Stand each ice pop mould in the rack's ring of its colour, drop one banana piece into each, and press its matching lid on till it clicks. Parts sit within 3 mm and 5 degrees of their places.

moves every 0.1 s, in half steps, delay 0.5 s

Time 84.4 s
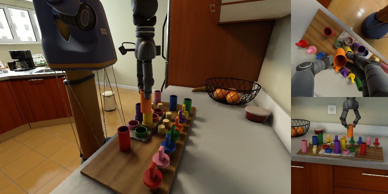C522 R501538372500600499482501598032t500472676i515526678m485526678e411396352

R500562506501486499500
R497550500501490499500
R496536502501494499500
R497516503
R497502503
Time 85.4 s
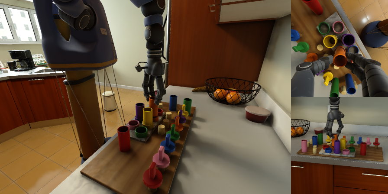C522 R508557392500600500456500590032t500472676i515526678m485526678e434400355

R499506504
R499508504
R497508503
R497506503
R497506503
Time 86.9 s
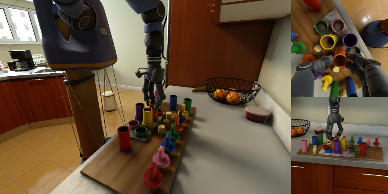C522 R508563392500600500456500590032t500472676i515526678m485526678e437403355

R497502503t500502500i500498500m500498500
Rt500499500i500501500m500501500
Rt500498500i500502500m500502500
Rt500497500i500503500m500504500
R499494501t500496500i500504500m500505500
R500476503500498500500t500496500i500505500m500505500
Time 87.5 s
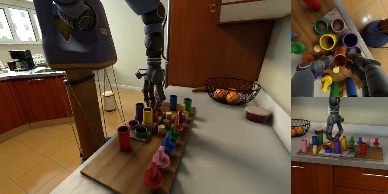C522 R508564392500600500456500590032t500472676i515527678m485526678e437403354

R505460510t500497500m500504500
R521460528499496499500
R539472547500492500500t500499500
R555482562500490500500
R562488568500490500500
R563490570500490500500
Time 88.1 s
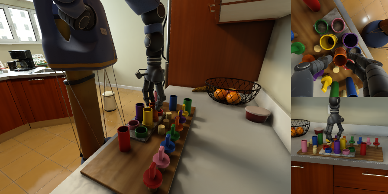C522 R508561392500600500455500589044t500466677i515532678m485532678e436401355

R561488567500490500500
R555488562501492499500
R549490556501492499500
R540498548501492499500
R534504540501494499500
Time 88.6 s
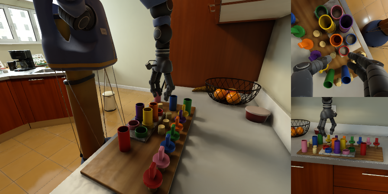C522 R521556406500600500448500586046t500465677i515534678m485534678e455395366

R518514525
R509518511501498499500
R502512504
R499502504
hold
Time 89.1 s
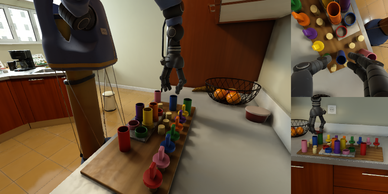C522 R535555421500600500442500581046t500465677i515534678m485534678e470393377

hold
R497510503
R496522502
R496528502
R496526502
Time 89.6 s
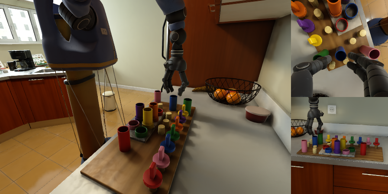C522 R537558423500600501441500580046t500465677i515534678m485534678e473395377

R497520503
R497512503
hold
hold
hold
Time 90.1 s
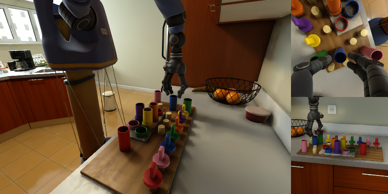C522 R537564423500600501441499580047t500465677i515534678m485534678e476399377

R499500501t500505500i500494500m500495500
R500502503
Rt500505500i500494500m500495500
Rt500505500i500494500m500495500
Rt500505500i500494500m500495500
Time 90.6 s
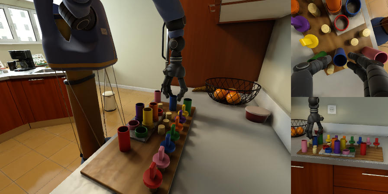C522 R537566423500600501441500580046t500465677i515533678m485534678e476400377

Rt500500499i500499499m500495500
Rt500502499i500497499m500499500
R499494501499498499500t500506498i500495498m500499499
R497476500499494499500t500510498i500493498m500497499
R490454499500490500500t500508498m500496499
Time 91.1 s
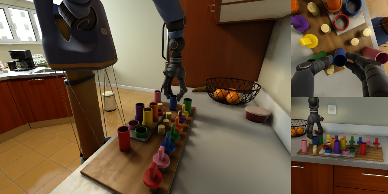C522 R537567423500600501441500580033t500471677i515527679m485527678e477400377

R468448490499480501500
R445452479499472501500i500492498m500495499
R431464472500466500500t500508498
R425474466500464500500i500491498
R422480466499464501500t500509497m500494498
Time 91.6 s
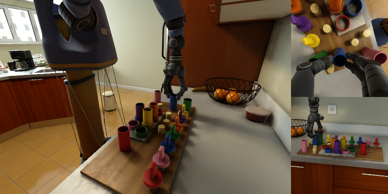C522 R536562422501600500437500578032t500472676i515527678m485526678e474397377

R422482466499466501500
R424482468499466501500
R427484470500466503500e422502466
R435498476500470503500e439512471
R448512479497476503500e462518476
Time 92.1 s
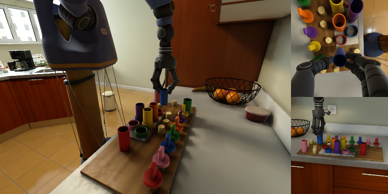C522 R519554414501600500416501555032t500472676i515527679m485526678e455390369

R470524488497482503500e491522483
R489526498499488501500e508520491
R499516501t500508498m500495499e510514495
R499502501t500506499i500493498m500496499e501508496
Re496504496
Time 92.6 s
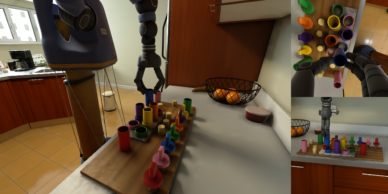C522 R500553406500600500404500527031t500472676i515527679m485525678e436391361

Rt500507498
R497498503
R496500504
R496502504
R496500504
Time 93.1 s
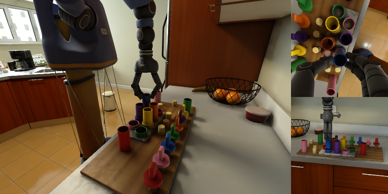C522 R500557405500600500403500523032t500472677i515527679m485525678e437393360

R499500504
R499502504
R497506503
R497508503
R499508501
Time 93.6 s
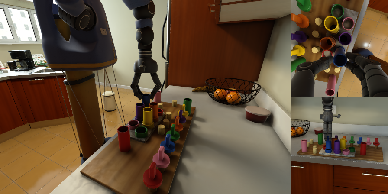C522 R499557406500600500403500523032t500472677i515527679m485525678e438393360

R499506501
R497506503
R499506504
R499506504
R500508503
